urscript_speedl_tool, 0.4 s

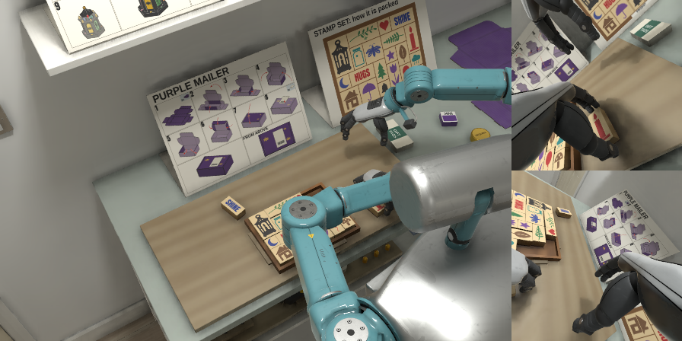R 237 1046 1001, 0 100 0, -95 0 32, 84, tips 15 -3 124, 21 96 125, 4 96 125. L 255 1137 861, 0 100 0, 60 0 -80, 72, tips 15 -3 125, 21 -90 126, 4 -90 126. Base. Camera 1182, -4 76 65, 100 5 0

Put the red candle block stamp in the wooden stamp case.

speedl(in_tool([0.000, 0.000, 0.000, 0.00, 0.00, 0.00]), a=5) # right
rq_move(33) # right
set_thumb([0.000, 0.000, 0.000]) # right
set_index([0.000, 0.000, 0.000]) # right
set_middle([0.000, 0.000, 0.000]) # right
speedl(in_tool([0.000, 0.000, -0.001, 0.00, 0.02, -0.01]), a=5) # left
rq_move(81) # left
set_thumb([0.000, -0.008, 0.000]) # left
set_index([0.000, 0.011, 0.000]) # left
set_middle([0.000, 0.013, 0.000]) # left
set_base([0.000, 0.000, 0.000])
